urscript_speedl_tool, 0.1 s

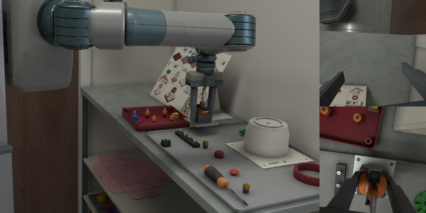R 177 487 1547, 0 100 0, 91 0 41, 58. L -188 287 1992, 0 100 0, -59 0 81, 128. Base. Camera 554, 2 28 96, 100 -5 0

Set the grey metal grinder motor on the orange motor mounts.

speedl(in_tool([0.199, -0.107, -0.039, -0.01, 0.02, 0.07]), a=5) # right
rq_move(163) # right
speedl(in_tool([-0.001, 0.004, 0.002, 0.00, 0.00, 0.00]), a=5) # left
rq_move(0) # left
set_base([0.000, 0.000, 0.00])
